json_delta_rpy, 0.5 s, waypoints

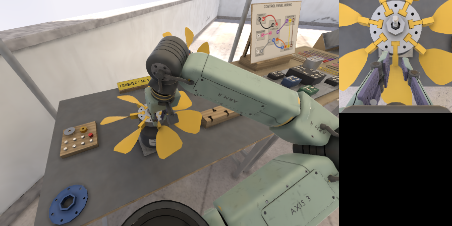R 580 7 218, 32 12 -94, 34 -94 0, 23. Base. Camera 238 -6 559, 72 -5 -69, -7 -100 0

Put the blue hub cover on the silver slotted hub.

{"arm": {"position": {"x": -0.4, "y": 0.3, "z": 39.9}, "rotation": {"roll": -0.1, "pitch": 0.1, "yaw": 0.0}}, "base": {"forward": 0.1, "left": -0.1, "turn_left": 0.0}}
